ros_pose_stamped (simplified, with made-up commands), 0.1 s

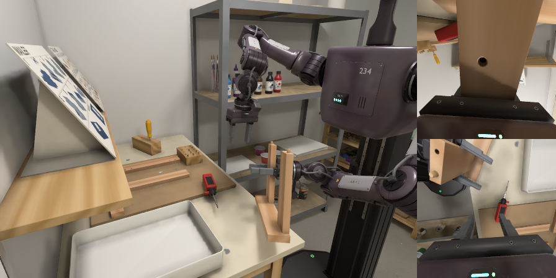R 432 -194 251, 8 0 -100, 100 4 8, 58. L 430 -94 178, 88 -48 1, 46 84 29, 59. Base. Camera 861 525 574, -36 -86 -36, -92 39 -1
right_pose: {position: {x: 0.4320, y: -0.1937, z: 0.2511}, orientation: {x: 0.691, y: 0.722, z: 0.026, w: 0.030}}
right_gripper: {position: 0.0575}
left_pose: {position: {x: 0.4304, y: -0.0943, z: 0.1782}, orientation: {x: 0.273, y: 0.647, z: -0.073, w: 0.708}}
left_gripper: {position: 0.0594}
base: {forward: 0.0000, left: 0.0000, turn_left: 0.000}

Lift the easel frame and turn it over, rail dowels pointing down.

right_pose: {position: {x: 0.4506, y: -0.2405, z: 0.2377}, orientation: {x: 0.757, y: 0.651, z: 0.044, w: 0.043}}
right_gripper: {position: 0.0699}
left_pose: {position: {x: 0.4047, y: -0.0588, z: 0.1880}, orientation: {x: 0.354, y: 0.601, z: 0.016, w: 0.716}}
left_gripper: {position: 0.0493}
base: {forward: 0.0001, left: 0.0001, turn_left: 0.000}
